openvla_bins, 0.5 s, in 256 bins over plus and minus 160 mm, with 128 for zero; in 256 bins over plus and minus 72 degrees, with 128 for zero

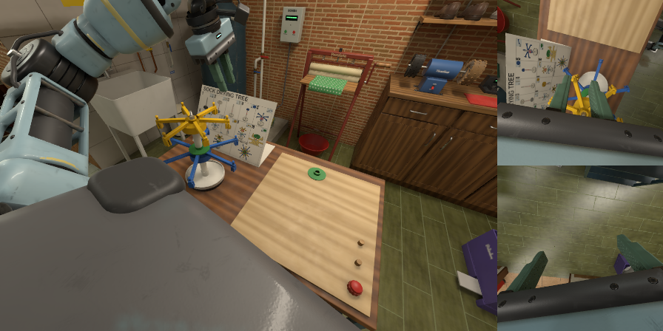R 518 223 96, 0 72 70, 15 -69 71, 110. L -58 -220 478, 24 59 77, -47 77 -43, 29. Base. Head 39 44. Camera 1425, 0 -72 -69

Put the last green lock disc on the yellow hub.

128 128 128 128 128 128 255 211 157 169 127 120 93 129 128 128 128 128 128
